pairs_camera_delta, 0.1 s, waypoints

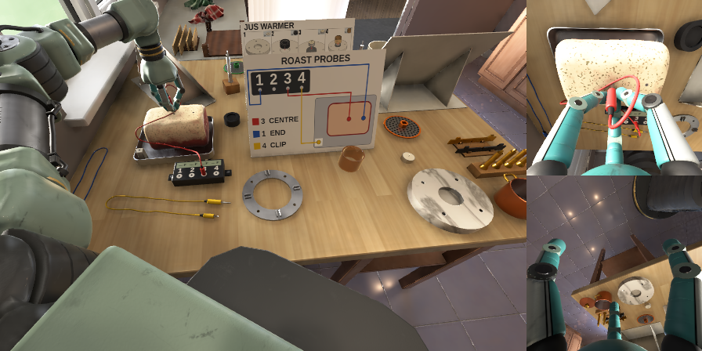R 521 167 241, 0 63 78, -64 -60 48, 142, tips 0 -82 147, 71 41 147, -71 41 147. L -281 -213 705, 1 63 78, 79 -48 38, 2, tips 0 10 147, 4 -11 146, -5 -1 145. Base. Head 25 51. Camera 1417, 0 -63 -78

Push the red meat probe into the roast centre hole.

R: position x=+0 y=-1 z=+1 rotation rx=+0.0 ry=-0.3 rz=+0.1 | L: position x=-2 y=+2 z=+6 rotation rx=+0.6 ry=-0.2 rz=+0.5 grip=-2 thumb thumb_x=+0 thumb_y=+1 thumb_z=+0 index index_x=+0 index_y=+8 index_z=+1 middle middle_x=-2 middle_y=-3 middle_z=+2 | base forward=+0 left=+0 turn_left=+0.0
